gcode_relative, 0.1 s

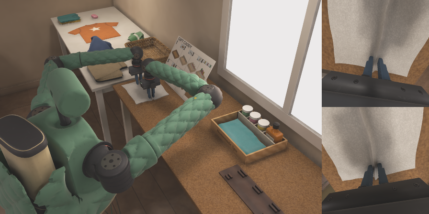R 731 175 16, 0 0 -100, 92 -38 0, 15. L 803 347 16, 0 0 -100, -92 39 0, 14. Base. Camera -388 -909 1057, 60 54 -59, 65 -76 -4

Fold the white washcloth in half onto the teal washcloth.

T1 G91 G1 X0.0 Y0.0 Z0.0 A0.0 B0.0 C0.0 S13.9
T2 G91 G1 X0.0 Y0.0 Z0.0 A0.0 B0.0 C0.0 S13.6
